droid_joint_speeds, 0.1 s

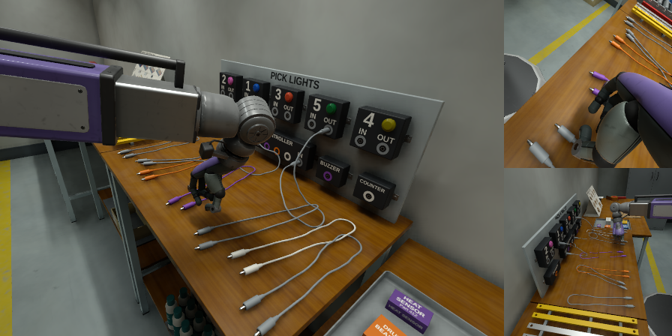R joints 24 81 90 20 -103 -111, 504 -158 49, -20 -18 -96, -5 98 -17, 6, tips 17 30 104, 18 65 105, 6 36 87, -8 32 78, -18 32 71. Torso joints 693. Base. Camera 268 -551 390, 61 65 -46, 75 -66 6

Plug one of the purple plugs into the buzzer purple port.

[0.01, 0.00, 0.003, 0.00, -0.01, -0.01, 0.94, 0.000, 0.000, 0.000, 0.000, 0.000, 0.000, 0.000, 0.000, 0.000, 0.000, 0.000, 0.000, 0.000, 0.000, 0.000, 0.000, 0.093, 0.215, 0.01]
